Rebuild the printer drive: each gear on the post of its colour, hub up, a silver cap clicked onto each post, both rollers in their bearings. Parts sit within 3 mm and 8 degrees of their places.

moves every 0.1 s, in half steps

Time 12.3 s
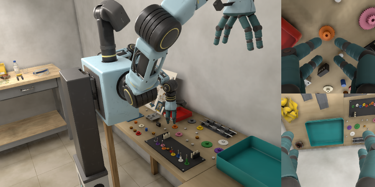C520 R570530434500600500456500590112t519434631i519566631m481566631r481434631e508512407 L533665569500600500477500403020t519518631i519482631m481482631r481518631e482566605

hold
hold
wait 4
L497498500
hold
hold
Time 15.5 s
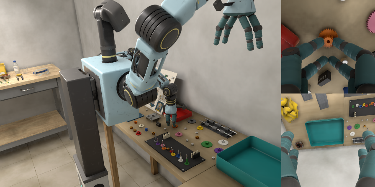C520 R570530434500600500456500590112t519434631i519566631m481566631r481434631e508512408 L533671570500600500477500403011t519514631i519487631m481492629r481508629e481571606

L491422485500504500500
L475432457500514500500
L459456429502528501500
L448478405502536501500
L442492393500540500500
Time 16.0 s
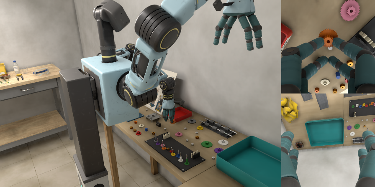C520 R570530434500600500456500590112t519434631i519566631m481566631r481434631e508512408 L528659560501600500465501406011t519514631i519487631m481492629r481508629e480565606

L441498387500542500500
L440500386499542502500e549502457
Re502500501 L438500388499542502500e554502451
L437500389499542502500
L440498392499540502500
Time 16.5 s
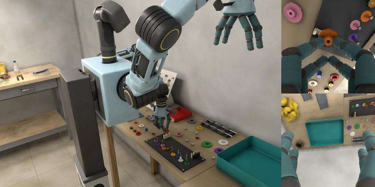C520 R570530434500600500456500590112t519434631i519566631m481566631r481434631e508512408 L516658537500600501439501421011t519514631i519487631m481492629r481508629e490565597

L446502401499538502500
L460512428498528499500
L473520456
L485520480498508499500
hold
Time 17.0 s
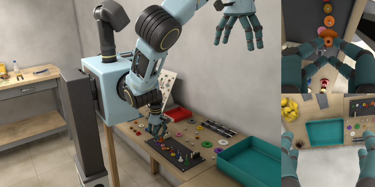C520 R570530433500600500456500590112t519434631i519566631m481566631r481434631e508512408 L509661522501600500425501433011t519514631i519487631m481492629r481508629e498569588

hold
hold
hold
L509500489
L519502479
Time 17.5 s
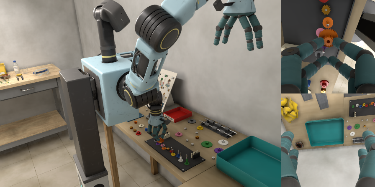C520 R570530434500600500456500590112t519434631i519566631m481566631r481434631e508512408 L509662522500600500425500434011t519514631i519487631m481492629r481508629e498570588

L521504476
L516506480
L509508489
L502512497
L497512500
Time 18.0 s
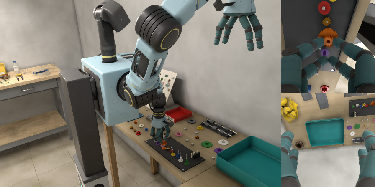C520 R570530434500600500456500590112t519434631i519566631m481566631r481434631e508512408 L512664518500600500425500434011t519514631i519487631m481492629r481508629e500571584

L497514500
L497516500
L500522500
L499526502
L497528500
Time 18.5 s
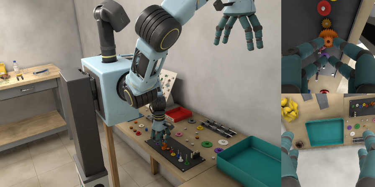C520 R570530434500600500456500590112t519434631i519566631m481566631r481434631e508512408 L513667518500600500425500434011t519514631i519487631m481492629r481508629e501574583

L496522502
hold
hold
L497500500
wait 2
Lt500498499i500503499
Lt499500500i500499500
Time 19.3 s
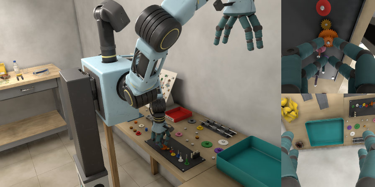C520 R570530434500600500456500590112t519434631i519566631m481566631r481434631e508512408 L512670518501600500425500434012t519514631i519486631m481492629r481508629e501576583

Lt500502500i500498500m500498500r500502500
Lt500504500i500496500m500495500r500505500
Lm500496500r500504500
Lm500495501r500505501
Lm500495501r500505501
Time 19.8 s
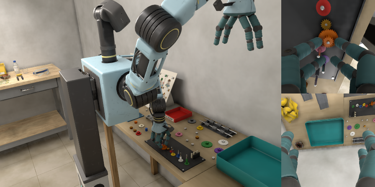C520 R570530434500600500456500590112t519434631i519566631m481566631r481434631e508512408 L512670518501600500425500434020t518518631i519482631m481487629r481513629e501576583

Li500499500m500495502r500505502
L497490500m500495501r500504501
L497474500m500497501r500503501
L495450503m500498501
L493426509502498501500r500502501
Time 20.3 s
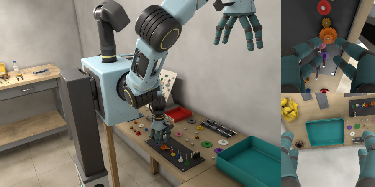C520 R570530434500600500456500590112t519434631i519566631m481566631r481434631e508512408 L512667518501600500425501434020t518518631i519482631m481482631r481517630e500574583

L476424527503492505500
L454446555509482512500
L431472581512474517500e462466554
L419490596514470521500
L414498603515468522500
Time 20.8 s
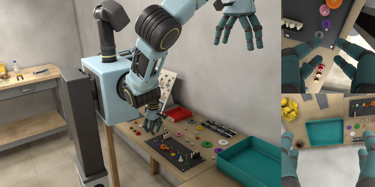C520 R570530434500600500455500590112t519434631i519566631m481566631r481434631e508512408 L501656532491599505435498424020t518518631i519482631m481482631r481519631e494565593

L412500601515468522500
L411502603517468524500
L411500603517468524500
L417508595515470522500e419514561
L428522581514474518500e421538555
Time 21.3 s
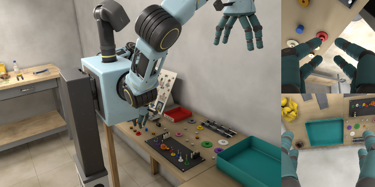C520 R570530434500600500456500590112t519434631i519566631m481566631r481434631e508512407 L484657552474596512454499411020t518518631i519482631m481482631r481519631e480564606

L447536560510480513500e431560539
L467546538e450564524
L482540519505494504500e474550510
R498500499 L492526507e490530503
Le497514500
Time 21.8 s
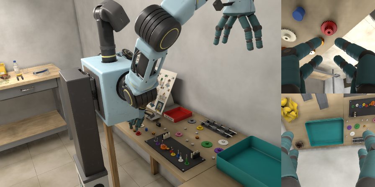C520 R570530434500600500456500590112t519434631i519566631m481566631r481434631e508512408 L479664559469594513461500408020t518518631i519482631m481482631r481519631e470574612

hold
hold
hold
L497514500e496518499
L497528500e490534500
L498536499
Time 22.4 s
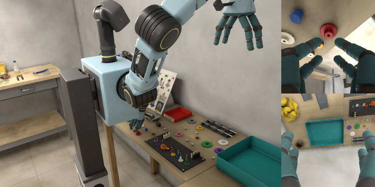C520 R570530434500600500456500590112t519434631i519566631m481566631r481434631e508512408 L479667559469594514461500408020t518518631i519482631m481482631r481519631e469577612

L497534500
hold
L497510500
hold
Lt500495500i500505500m500505500r500495500
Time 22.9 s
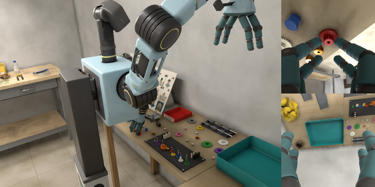C520 R570530434500600500456500590112t519434631i519566631m481566631r481434631e509512408 L479671559469594514461500408020t518518631i519482631m481482631r481519631e469580611

hold
Lr500495500
Lt500497499i500505498m500506498r500494498
Lt500496498i500507497m500506497r500494497
Li500507498m500505498r500495498
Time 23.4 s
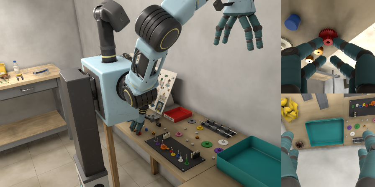C520 R570530434500600500456500590112t519434631i519566631m481566631r481434631e509512408 L479671559469594514461500408013t518515631i519485631m481489630r481511630e469580611

Lt500496499
Lm500502500r500498500
hold
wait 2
L498484499t500495498i500507497
L498464499
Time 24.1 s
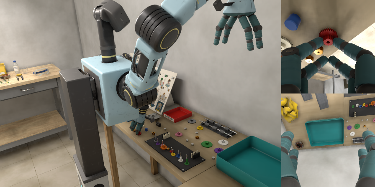C520 R570530434500600500456500590112t519434631i519566631m481566631r481434631e509512408 L479670559469594514461500408013t518515631i519485631m481492629r481508629e469580611

L501436498
L505418494500502500500
L525422469500506500500
L546440442500510500500
L567464418502514501500
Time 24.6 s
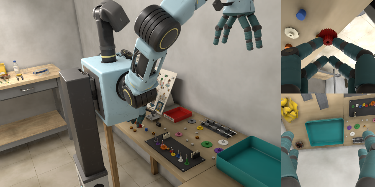C520 R570530434500600500456500590112t519434631i519566631m481566631r481434631e509512408 L481657556470594514459500409013t518514631i519485631m481492629r481508629e472574611

L577482405500514503500
L581494401499514502500
L582498399498516499500
L579498400498516499500
L581498401498516499500
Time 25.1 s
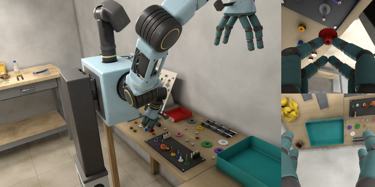C520 R570530434500600500456500590112t519434631i519566631m481566631r481434631e508512408 L498654537470594518449500414013t518514631i519485631m481492629r481508629e493578594

L581500401498516499500
L581502401498516499500
L575508409498514496500
L566516420498512496500
L545528446
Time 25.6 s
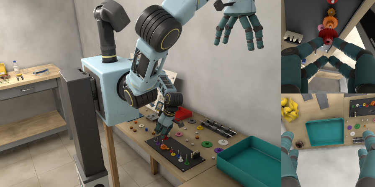C520 R570530433500600500456500590112t519434631i519566631m481566631r481434631e508512408 L516655515472594521440500420012t518514631i519485631m481492629r481508629e504581572

L526534470498506499500
L509528489
hold
L499506502
hold
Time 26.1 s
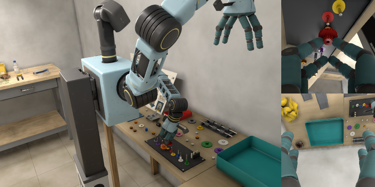C520 R570530434500600500456500590112t519434631i519566631m481566631r481434631e508512408 L519660511473594521438500422012t518514631i519485631m481492629r481508629e505584566

hold
hold
L508500493502500501500
L516502487505500504500
L517506485
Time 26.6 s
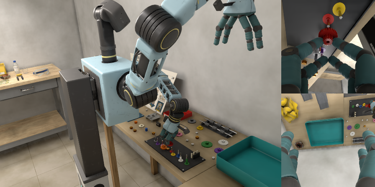C520 R570530434500600500456500590112t519434631i519566631m481566631r481434631e508512408 L520660511472593522438500422012t518514631i519485631m481492629r481508629e506584564

L510508490503500502500
L504510495
L500510500
L497512500
L496514502
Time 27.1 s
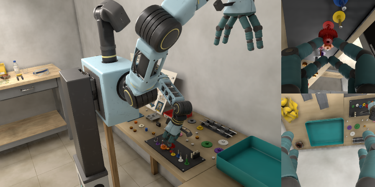C520 R570530434500600500456500590112t519434631i519566631m481566631r481434631e508512408 L522662509471593523438500422012t518514631i519485631m481492629r481508629e506586561

L497518500500500500500
L497522500
L497526500
L497526500
L499518502
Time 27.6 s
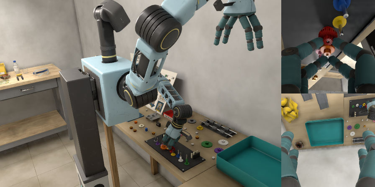C520 R570530434500600500456500590112t519434631i519566631m481566631r481434631e508512408 L522667509471593524438500422012t518514631i519485631m481492629r481508629e506588560

hold
Lt500497499i500506498m500499500r500501500
L497500500
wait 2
Lt500498499i500505498m500499500r500501500
Lt500501500i500501499m500495501r500504501
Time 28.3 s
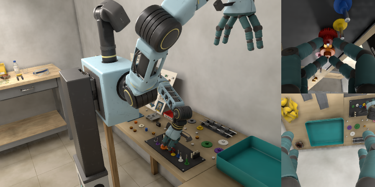C520 R570530434500600500456500590112t519434631i519566631m481566631r481434631e508512408 L522669509471593524438500422012t518514631i519485631m481491629r481509629e505589559

Lt500503500i500498500m500492502r500508502
Lt500504501i500496501m500491502r500509502
Li500496500
Lt500502500
L496490502i500499500
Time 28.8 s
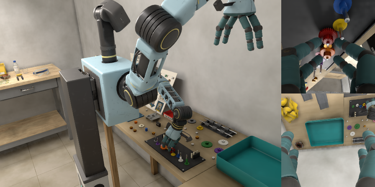C520 R570530434500600500456500590112t519434631i519566631m481566631r481434631e508512408 L522668509471593524438500422020t518518631i519481631m481482631r481518631e505589559

L496472502
L501458511497504498500
L509452530494510495500
L519460556489520491500
L528478584484528488500
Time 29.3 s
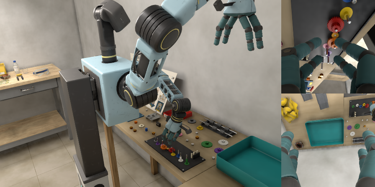C520 R570530433500600500456500590112t519434631i519566631m481566631r481434631e508512408 L524661513474594522434500425021t518518631i519481631m481482631r481518631e506584566

L536494600478534485500
L538502609477538484500
L539504612477538484500
L537506611478538483500
L538506609478538483500
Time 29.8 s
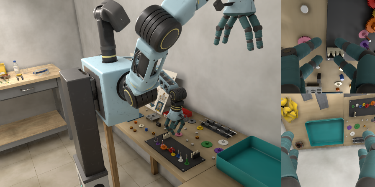C520 R570530434500600500456500590112t519434631i519566631m481566631r481434631e508512408 L533662537491599510415497447021t518518631i519481631m481482631r481518631e497579587

L537506605478538483500
L530512588481532485500
L520522562489522489500
L511526534
hold
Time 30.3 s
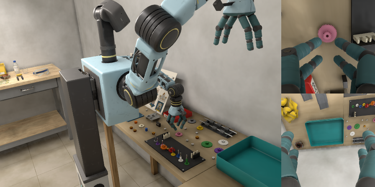C520 R570530434500600500456500590112t519434631i519566631m481566631r481434631e508512407 L538665551500600500407500463021t518518631i519481631m481482631r481518631e488579599

hold
hold
L497500500
hold
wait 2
L498514499
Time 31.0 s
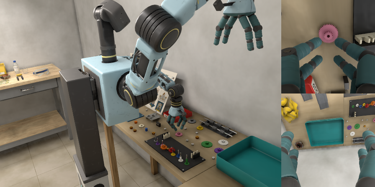C520 R570530434500600500456500590112t519434631i519566631m481566631r481434631e508512408 L539666551500600500407500463021t518518631i519481631m481482631r481518631e488580599

L498530499
L497536500
L497534500
hold
L497510500
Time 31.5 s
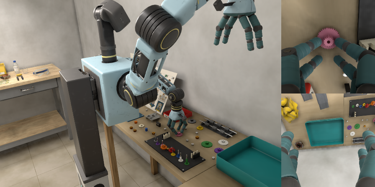C520 R570530434500600500456500590112t519434631i519566631m481566631r481434631e508512408 L539672551500600500407500463021t518518631i519481631m481482631r481518631e488583597

hold
L497500500t500496500i500505500m500505500r500495500
hold
Lt500496500i500502500
Lt500499499i500504498m500503498r500497498
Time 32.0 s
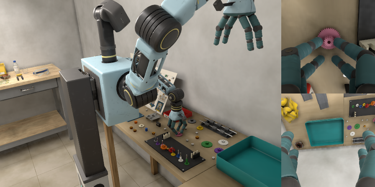C520 R570530434500600500456500590112t519434631i519566631m481566631r481434631e508512408 L539672551500600500407500463016t518516631i519483632m481486631r481514631e488583597

Lt500497498i500507497m500505497r500495497
Lm500504498r500496498
Lt500497499i500506498m500504499r500496499
Li500505499
hold
hold
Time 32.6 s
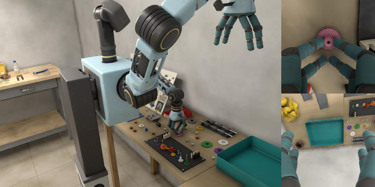C520 R570530434500600500456500590112t519434631i519566631m481566631r481434631e508512408 L539672551500600500407500463012t518515630i519487630m481491629r481509629e488583597

hold
L497480500
L496460499
L483438489498506499500
L463428476498510499500e491458518
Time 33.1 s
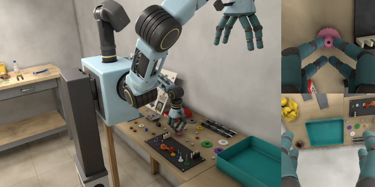C520 R570530434500600500456500590112t519434631i519566631m481566631r481434631e508512408 L539669551500600500407501463012t518515630i519487630m481492629r481508629e488580599

L432440454500520500500
L410460434499526502500
L394480424500530503500
L394490424500530503500
L413502439499526502500
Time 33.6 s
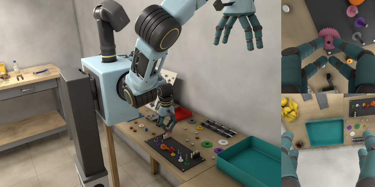C520 R570530434500600500456500590112t519434631i519566631m481566631r481434631e508512407 L522659538501600500402501480011t518515630i519487630m481492629r481508629e487576600

L439510457499518502500
L465512477
hold
hold
hold
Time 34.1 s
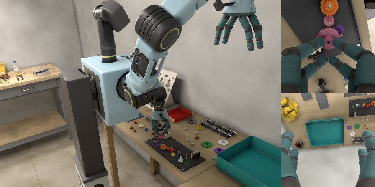C520 R570530434500600500456500590112t519434631i519566631m481566631r481434631e508512407 L514661532500600500401500488011t518515630i519487630m481492629r481508629e488577599

hold
L500500484
L501502470
L503504464
L502506468
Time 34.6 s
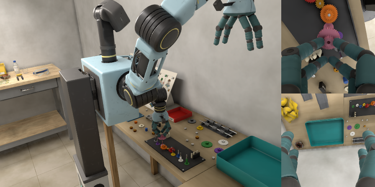C520 R570530434500600500456500590112t519434631i519566631m481566631r481434631e508512407 L515661528500600500401500488011t518515630i519487630m481492629r481508629e491578596

L501508480
L497512490
L497512500
L496514502
L499518502
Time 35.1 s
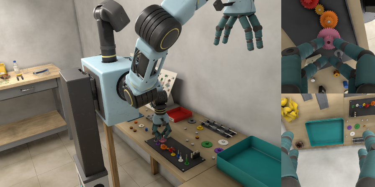C520 R570530434500600500456500590112t519434631i519566631m481566631r481434631e508512407 L515664526500600500401500488011t518515630i519487630m481492629r481508629e492580594

L497522500
L497526500
L497528500
L497522500
hold
